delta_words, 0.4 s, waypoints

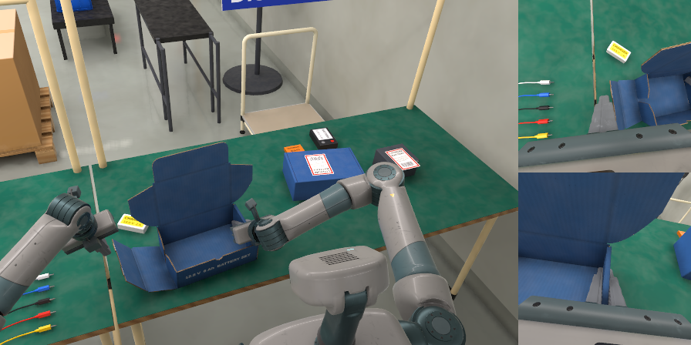R -24 1043 1002, -36 60 72, 89 0 45, 9. L -369 943 796, 4 92 39, 88 -22 43, 0. Base. Camera 1077, 3 64 77, 100 -4 0

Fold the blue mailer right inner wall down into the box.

R down 3 away 2 tipaway 2 tipleft 1 close 1 L right 31 down 89 away 14 tipaway 5 ccw 1 tipright 11 B500500500
